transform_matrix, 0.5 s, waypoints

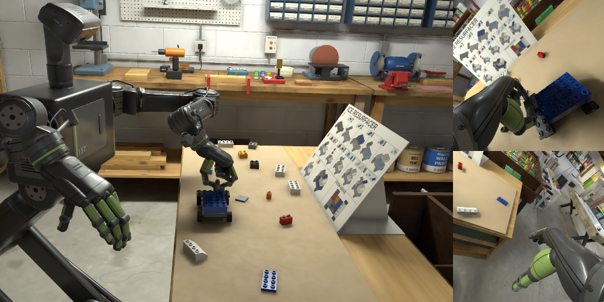R 355 -421 188, 0 0 -100, 100 0 0, 96, tips 15 -12 123, 21 106 124, 4 106 125, -13 107 122, -28 104 102. L 452 83 66, 2 0 -100, -96 -26 -2, 8, tips 18 -30 107, 18 -62 109, 6 -45 63, -10 -43 56, -21 -42 51. Base. Camera 710 -975 563, -21 92 -33, 97 24 5
right matrix: 0.000 1.000 -0.002 0.355 1.000 0.000 0.000 -0.421 0.000 -0.002 -1.000 0.188; gripper: 0.096; thumb: 0.015 -0.012 0.123; index: 0.021 0.106 0.124; middle: 0.004 0.106 0.125; ring: -0.013 0.107 0.122; little: -0.028 0.104 0.102
left matrix: 0.264 -0.964 0.023 0.452 -0.964 -0.264 0.004 0.083 0.002 -0.023 -1.000 0.066; gripper: 0.008; thumb: 0.018 -0.030 0.107; index: 0.018 -0.062 0.109; middle: 0.006 -0.045 0.063; ring: -0.010 -0.043 0.056; little: -0.021 -0.042 0.051
base: 0.000 0.000 0.000

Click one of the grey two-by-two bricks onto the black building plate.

right matrix: 0.000 1.000 -0.001 0.356 1.000 0.000 0.000 -0.421 0.000 -0.001 -1.000 0.188
left matrix: 0.265 -0.964 0.022 0.451 -0.964 -0.265 0.005 0.083 0.001 -0.023 -1.000 0.068; gripper: 0.010; thumb: 0.018 -0.028 0.107; index: 0.018 -0.064 0.109; ring: -0.010 -0.043 0.057
